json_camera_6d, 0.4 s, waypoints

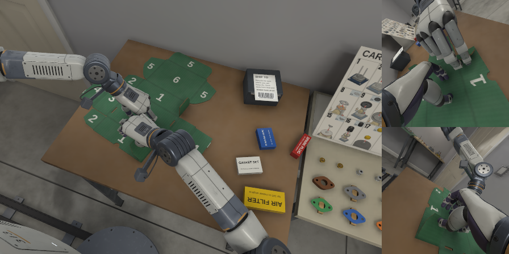R -183 32 734, -32 22 92, -73 -68 -9, 30, tips 15 24 124, 24 68 125, 6 69 125, -10 40 66, -21 39 59. L -174 -23 810, -2 49 87, -93 -33 16, 41, tips 13 -18 124, 22 -71 124, 6 -76 123, -10 -42 58, -22 -41 53. Camera 1513, 1 -49 -87
{"right": {"position": [-0.183, 0.032, 0.734], "rotation": [-0.605, 0.703, -0.375, -0.729, -0.678, -0.094], "gripper": 0.030, "thumb": [0.015, 0.024, 0.124], "index": [0.024, 0.068, 0.125], "middle": [0.006, 0.069, 0.125], "ring": [-0.010, 0.040, 0.066], "little": [-0.021, 0.039, 0.059]}, "left": {"position": [-0.174, -0.023, 0.810], "rotation": [-0.368, 0.810, -0.457, -0.930, -0.329, 0.165], "gripper": 0.041, "thumb": [0.013, -0.018, 0.124], "index": [0.022, -0.071, 0.124], "middle": [0.006, -0.076, 0.123], "ring": [-0.010, -0.042, 0.058], "little": [-0.022, -0.041, 0.053]}}

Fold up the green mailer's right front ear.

{"right": {"position": [-0.154, 0.044, 0.722], "rotation": [-0.578, 0.752, -0.317, -0.812, -0.566, 0.141], "gripper": 0.018, "thumb": [0.015, 0.029, 0.124], "index": [0.024, 0.060, 0.125], "middle": [0.006, 0.063, 0.125], "ring": [-0.010, 0.041, 0.066], "little": [-0.021, 0.039, 0.059]}, "left": {"position": [-0.172, -0.014, 0.821], "rotation": [-0.369, 0.805, -0.464, -0.929, -0.323, 0.180], "gripper": 0.017, "thumb": [0.015, -0.033, 0.122], "index": [0.023, -0.068, 0.124], "middle": [0.006, -0.068, 0.123], "ring": [-0.010, -0.043, 0.056], "little": [-0.022, -0.041, 0.051]}}
